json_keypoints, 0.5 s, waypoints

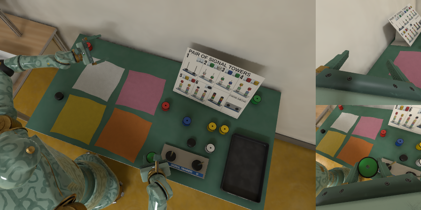R 469 -284 1088, 34 57 -75, 87 -50 1, 49. L 671 303 1089, 95 -26 -17, -31 -72 -63, 110. Base. Camera 415 -380 2005, 24 25 -94, 72 -70 0
{"right": {"points": [428.5, -352.8, 1178.0, 439.3, -266.9, 1088.0, 499.4, -301.6, 1088.8]}, "left": {"points": [557.4, 334.0, 1110.4, 651.4, 256.6, 1048.7, 691.6, 349.6, 1130.2]}, "base": [0.0, 0.0, 0.000]}

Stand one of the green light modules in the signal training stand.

{"right": {"points": [428.6, -353.0, 1178.0, 441.9, -268.6, 1087.9, 496.9, -300.4, 1088.7]}, "left": {"points": [549.0, 451.0, 1054.4, 653.9, 412.4, 976.2, 632.1, 539.5, 992.1]}}
